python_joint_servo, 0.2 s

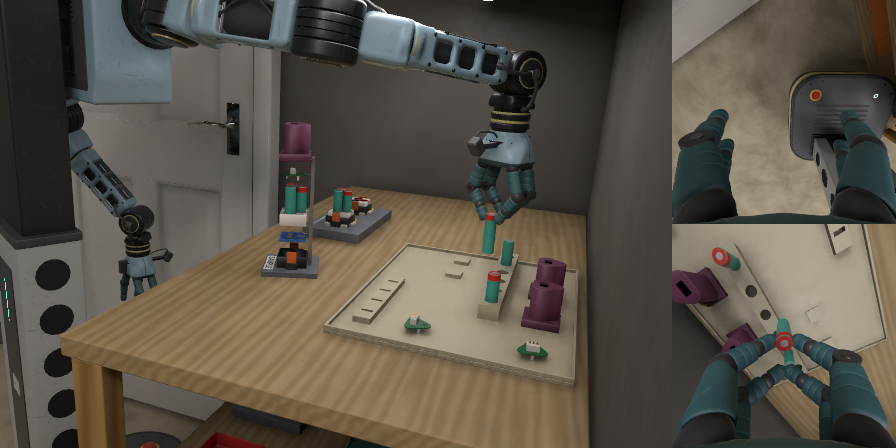R joints 73 76 -81 60 90 -81 -106, 442 -608 990, 0 0 -100, 0 100 0, 13, tips 19 -14 130, 19 15 131, -19 7 128, -19 -5 128. L joints -9 38 -56 78 -161 43 -41, 182 248 588, 0 0 -100, 0 -100 0, 112, tips 19 66 131, 19 -66 131, -19 -66 131, -19 66 131. Torso joints 792. Base. Camera -373 -1151 1224, 63 73 -27, 77 -64 5
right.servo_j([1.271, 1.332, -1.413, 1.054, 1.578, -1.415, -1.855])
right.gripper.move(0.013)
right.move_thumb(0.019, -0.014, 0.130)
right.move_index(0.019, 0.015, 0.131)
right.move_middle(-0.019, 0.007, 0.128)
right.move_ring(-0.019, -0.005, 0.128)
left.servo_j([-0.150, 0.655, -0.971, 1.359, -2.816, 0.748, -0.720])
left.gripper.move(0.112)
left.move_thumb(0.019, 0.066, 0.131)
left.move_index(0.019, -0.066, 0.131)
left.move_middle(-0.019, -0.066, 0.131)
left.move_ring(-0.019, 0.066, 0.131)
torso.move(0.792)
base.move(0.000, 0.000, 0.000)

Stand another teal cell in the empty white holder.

right.servo_j([1.281, 1.358, -1.392, 1.321, 1.539, -1.450, -1.288])
right.gripper.move(0.000)
right.move_thumb(0.019, -0.004, 0.126)
right.move_index(0.019, -0.002, 0.124)
right.move_middle(-0.019, -0.001, 0.124)
right.move_ring(-0.019, 0.002, 0.124)
